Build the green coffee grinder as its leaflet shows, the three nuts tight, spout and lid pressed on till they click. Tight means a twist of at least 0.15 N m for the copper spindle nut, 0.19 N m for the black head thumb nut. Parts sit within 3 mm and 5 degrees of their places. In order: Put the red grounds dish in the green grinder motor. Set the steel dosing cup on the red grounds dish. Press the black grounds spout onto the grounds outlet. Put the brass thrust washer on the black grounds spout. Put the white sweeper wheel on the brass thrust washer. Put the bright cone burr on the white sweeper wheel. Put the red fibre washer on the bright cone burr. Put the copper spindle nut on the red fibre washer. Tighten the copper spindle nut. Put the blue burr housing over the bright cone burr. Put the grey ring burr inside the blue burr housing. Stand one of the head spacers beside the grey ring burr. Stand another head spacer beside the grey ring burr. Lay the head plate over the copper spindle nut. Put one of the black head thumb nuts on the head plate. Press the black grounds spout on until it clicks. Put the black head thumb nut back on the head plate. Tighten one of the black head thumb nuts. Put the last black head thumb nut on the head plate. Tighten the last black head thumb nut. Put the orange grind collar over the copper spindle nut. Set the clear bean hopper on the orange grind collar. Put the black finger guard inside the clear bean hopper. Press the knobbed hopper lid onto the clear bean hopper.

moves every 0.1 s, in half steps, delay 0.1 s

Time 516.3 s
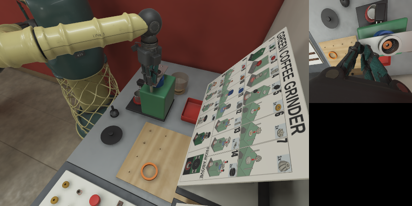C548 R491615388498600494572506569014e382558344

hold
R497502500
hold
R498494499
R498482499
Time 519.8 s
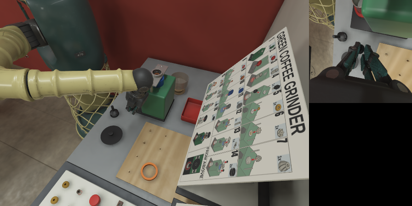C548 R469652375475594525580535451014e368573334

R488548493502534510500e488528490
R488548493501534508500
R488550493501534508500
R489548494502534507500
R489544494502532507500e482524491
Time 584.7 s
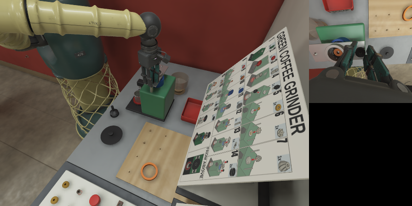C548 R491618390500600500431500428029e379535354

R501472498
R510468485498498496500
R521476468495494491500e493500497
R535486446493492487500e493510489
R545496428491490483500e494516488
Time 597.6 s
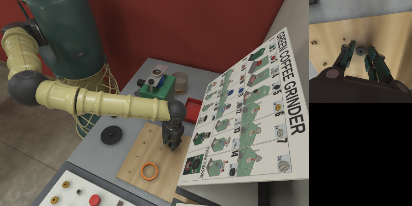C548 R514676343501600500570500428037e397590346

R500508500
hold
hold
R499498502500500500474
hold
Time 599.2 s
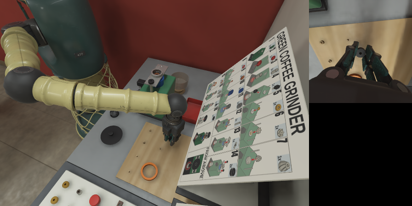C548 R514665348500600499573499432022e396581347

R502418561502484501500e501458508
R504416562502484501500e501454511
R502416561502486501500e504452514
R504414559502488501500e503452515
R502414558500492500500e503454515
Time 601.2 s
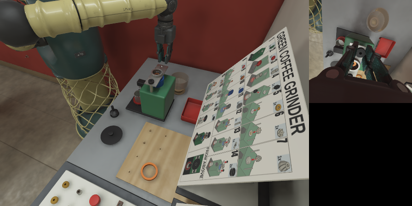C548 R507612423500600500592500461022e403547363

hold
hold
R500498500
hold
hold
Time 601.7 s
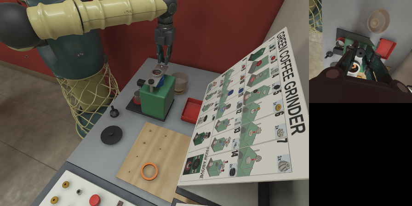C548 R507613423500600500592500461022e403548363

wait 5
R498500499
R495502496
R491504495
R491504495
R492504494
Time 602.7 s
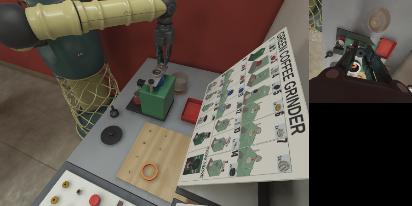C548 R506614422500600500592500461022e402547362

R494506495
R493506497
R494508498
R498510499
R500510500
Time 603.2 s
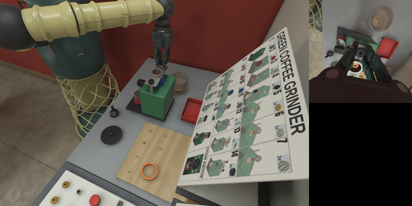C548 R504615421500600500592500461022e400548361

R500508500
R500506500
R500504500
R500506500e501510496
R500506500
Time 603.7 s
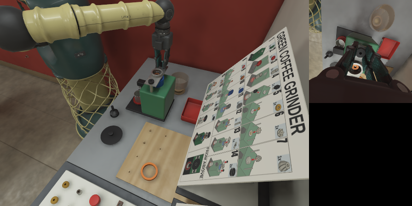C548 R504617421500600500592500461022e401549360

R500500500
hold
hold
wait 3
R500500500500540500500
R500498500500582500500e495464516
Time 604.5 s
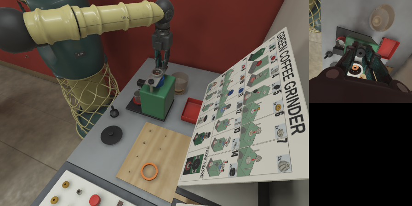C548 R504618421500600500587500450022e400548361

R500498500500598500500
R500498500500598500500e495460519
R500498500500598500500
R500498500500598500500e496458525
R500498500500598500500
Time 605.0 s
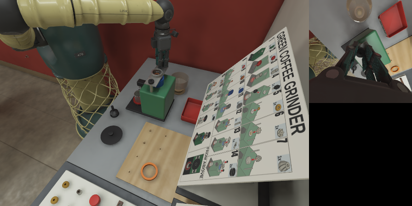C548 R504618421500600500512500401022e399536367

R500498500500598500500e496458527
R500498500500598500500
R500498500500598500500e497456533
R502498501500598500500
R502498501500598500500e496456540
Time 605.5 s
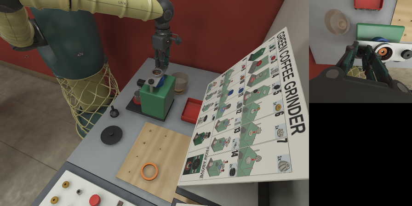C548 R504618421500600500427500432022e398524376

R502498501500596500500
R502498501500596500500e498454547
R502498501500598500500
R502498501500598500500e497454554
R502498501500598500500
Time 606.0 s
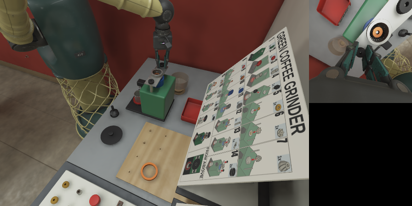C548 R504618421499600500401499517022e399512390

R502498501500592500500e501462557
R502498501498556499500
R502498501498518499500
hold
hold
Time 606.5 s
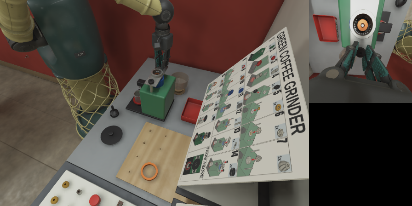C548 R504618421500600500418500558022e399507398

R500500500500500500500
hold
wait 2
R502500501500498500515
R502498501500498500511
hold
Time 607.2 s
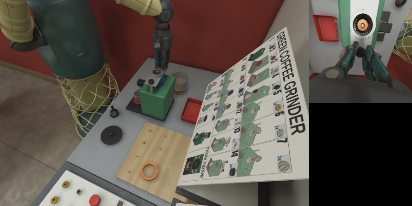C548 R504618421500600500418499557034e399507398

R500498500498500499500
R500494500498494499500
R499482502500480500500
R499478502500458500500e491512470
R498486499500430500500e493528451
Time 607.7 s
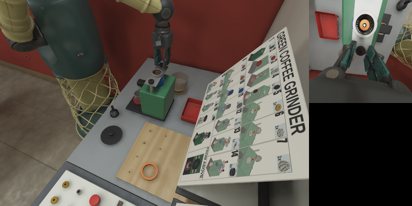C548 R504615421500600500410500543033e398507395

R500498497500410500500e498540442
R501502498500402500500
R500502500500402500500e501546444
R499500502500402500500
R500500500500402500500e503550451
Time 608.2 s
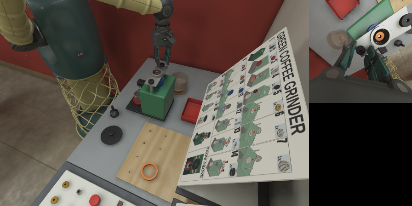C548 R504614421500600500410500456033e397519380

R502500501500402500500
R500502500500402500500e505550458
R500500500500402500500
R500502500500400500500e506548467
R500500503498400499500e507548469
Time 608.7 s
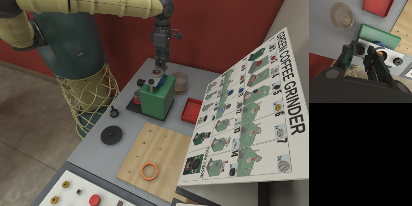C548 R504614421500600501483501401033e398532369

R499500502497402500500
R498500499499402502500e507542475
R500500500500402500500
R500502500500402500500e508544478
R499502502500402500500
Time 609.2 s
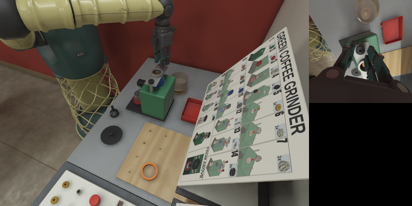C548 R504614420500600500569500428033e399543362

R500502503500402500500e507540485
R502500501500400500500e507540485
R500500500500402500500e506536487
R500500500500402500500e504532488
R499500502498400499500e506534489
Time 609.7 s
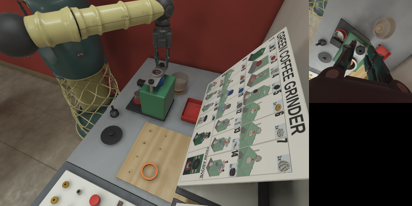C548 R504614421500600500599500513033e401554359

R500500500500400500500e508534491
R500500500500402500500e506532492
R500502500500402500500e508532493
R500500500498402499500e503528493
R500504500500412500500
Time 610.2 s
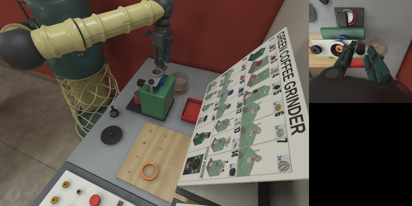C548 R504614421500600500548500588033e403562356

R500516500500434500500e507528495
R502522501500460500500
R499516502500484500500
hold
R499498502
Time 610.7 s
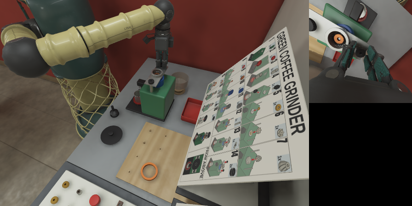C548 R504618421500600500516500599033e403567355

R502498501500500500467
hold
R500500500
hold
R500500500500516500500
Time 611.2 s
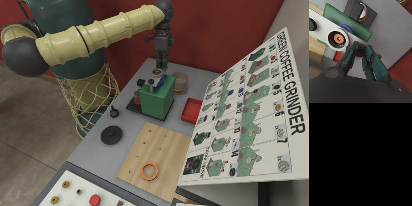C548 R504618421500600500516500599022e403566355

R500500500500556500500e497486503
R500500500500590500500e496480505
R500500500500604500500e493472505
R500500500500606500500e495470506
R500500500500604500500e497470507
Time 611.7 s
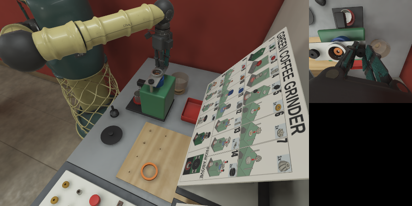C548 R504618421500600500581500559022e402560357

R500500500500604500500e495468509
R500500500500606500500e494466511
R500500500500606500500e496466512
R502500501500604500500e494462513
R502500501500604500500e496462515
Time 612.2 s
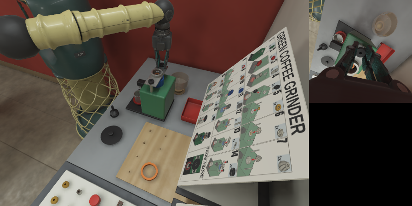C548 R504618421500600500593500464022e401551360

R502500501500604500500e496466515
R502500501500604500500
R502500501500606500500e494456521
R502500501500604500500e495460522
R502498501500604500500e496458525
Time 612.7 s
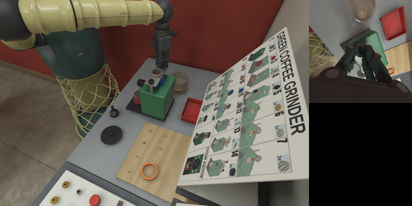C548 R504618421500600500522500402022e400540365

R502498501500606500500
R502498501500604500500e495452529
R502498501500604500500e496456530
R502498501500604500500
R502498501500604500500e496452540
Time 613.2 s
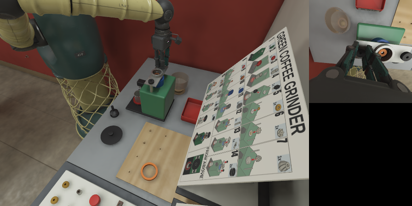C548 R504618421500600500430500429022e399527374

R502498501500604500500
R500498500500606500500e497452546
R502498501500604500500
R502498501500604500500e499452556
R502498501498606499500e501452560
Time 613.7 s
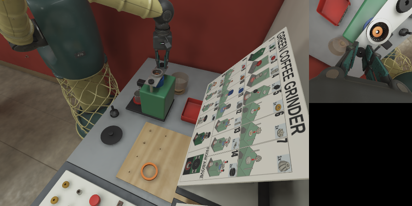C548 R504618421500600501402500520022e398514387

R502498501500588500500
R500498500500546500500
R500498500498514499500
hold
hold
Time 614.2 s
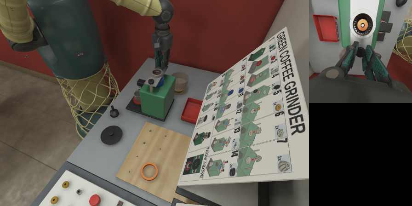C548 R504618421500600500418500558022e398509394

hold
R502498501500500500514
R502498501500500500511
hold
hold
R498498499498498499500
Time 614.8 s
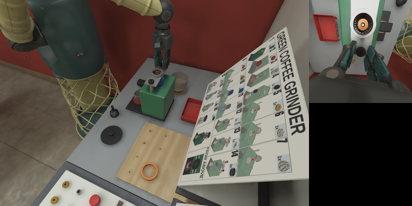C548 R504618421500600500418500558033e399509394

R498490499498486499500
R500478500500472500500e493508479
R499482502500444500500e496524461
R500494500500416500500e497538449
R500500500500404500500e501546444
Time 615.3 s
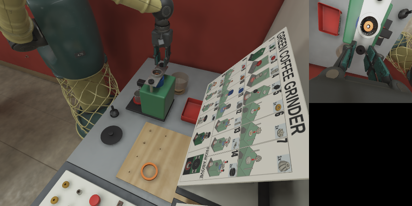C548 R504614421500600500402500519033e397513387

R500500500499402502500
R500500500499402502500e503548451
R500502503500402500500
R500502500500402500500e504548457
R500500500500402500500
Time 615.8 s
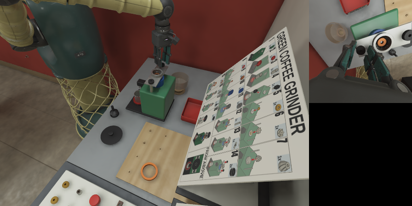C548 R504614421500600500426500433033e398526374

R500500500500402500500e506548464
R500502500500402500500e506550467
R500502500500400500500e505548471
R500500500500400500500e506544474
R500498500498402499500e506542477
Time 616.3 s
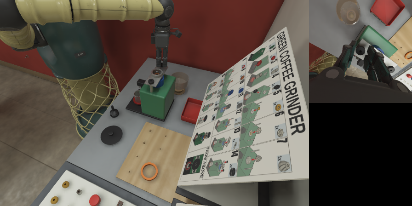C548 R504614421500600501511501401033e399539365

R500500500498402499500
R499502502499402502500e507540482
R500500503499402502500
R500502500500402500500e508542483
R500500500500400500500
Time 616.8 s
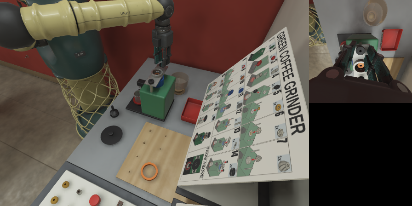C548 R504614421500600500587500450033e400549360

R500500500500400500500e506536487
R499500502500402500500e507538488
R500502500500402500500
R500502500500402500500e506530492
R502498501500402500500e506534492
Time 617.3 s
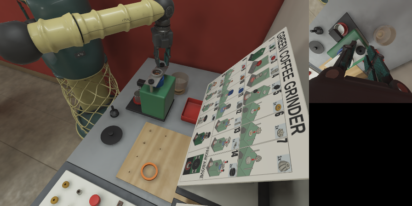C548 R504614421500600500591500541033e402558357

R500500500500400500500e508534493
R500500500498402499500
R499502502500404500500e502524494
R499510502500422500500
R500522500500448500500e507530495
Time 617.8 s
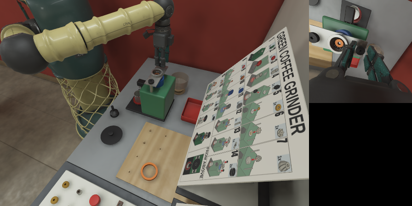C548 R504615421500600500527500596033e403566356

R500518500500474500500
R500508500500490500500
hold
R499500502500500500467
hold
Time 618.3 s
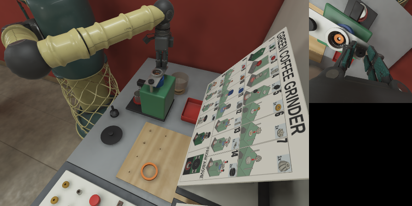C548 R504618421500600500515500599032e404568355

hold
hold
R500498500500504500500
R500498500500536500500
R500500500500578500500e497482503
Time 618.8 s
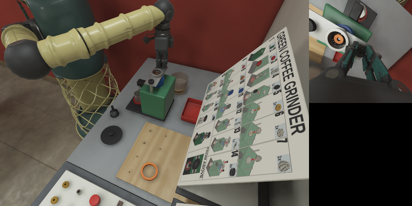C548 R504618421500600500526500597024e403567355

R500498500500600500500e496478505
R500498500500604500500e495472506
R500498500500604500500e495470506
R500498500500606500500e497470507
R500498500500606500500
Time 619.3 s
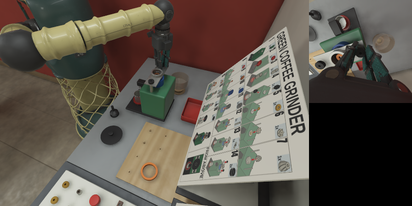C548 R504618421500600500594500533024e402560357

R500498500500604500500e497468510
R500498500500604500500
R500498500500604500500e496464512
R500498500499606502500e497468513
R500498500500606500500
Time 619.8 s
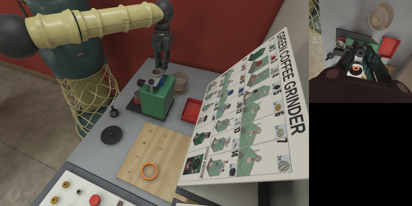C548 R504618421500600500579500439023e401551360

R500498500500604500500e495458519
R500498500499604502500
R500498500500604500500e497456523
R500498500500604500500e498460522
R500498500502606501500
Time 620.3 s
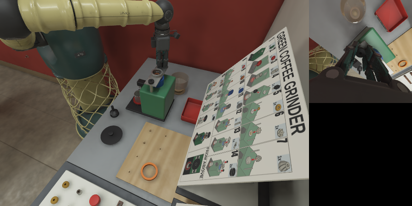C548 R504618421500600500492500400023e399539365

R500498500502606501500e496454530
R500498500500604500500e496458530
R500498500500604500500
R500498500500606500500e497450539
R502498501500604500500
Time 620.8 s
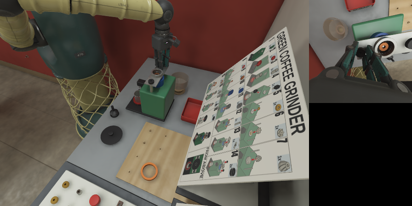C548 R504618421500600500412500453023e398526374

R502498501500604500500e499452546
R502498501500604500500
R502498501500604500500e500452554
R502498501500602500500
R502496501500570500500e500468541
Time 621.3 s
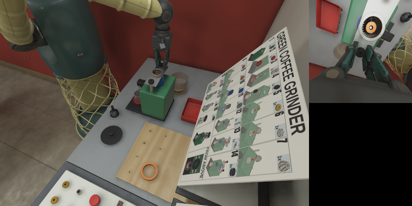C548 R504618421500600501412500547023e398513388

hold
hold
hold
R502496501499500502514
R502496501499500502510
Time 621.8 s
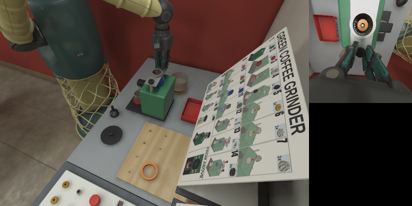C548 R504618421500600500419500558028e398512390

R500498500
hold
R498496499500492500500
R500484500500478500500
R502478501500458500500e493512474
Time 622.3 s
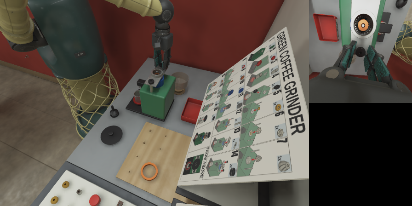C548 R504616421500600500414500551033e398512390

R500486500500430500500e494530457
R498498499500410500500e498542448
R500502500500402500500
R500500500500402500500e502546453
R500500503500402500500e503552454
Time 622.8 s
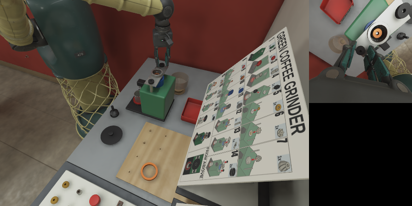C548 R504615421500600500404500473033e397522377

R500502500500402500500
R501502498500402500500e505546465
R499500502500400500500e505550465
R500500500500400500500e505548468
R500500500500402500500e506544474
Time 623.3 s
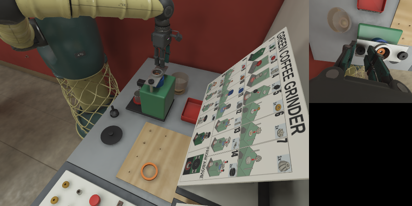C548 R504615421500600500465500406033e398535367

R500500500500402500500e506542477
R499502502498402499500e506540479
R500500500498402499500e508540481
R500500500500402500500
R502502501500402500500e507538485
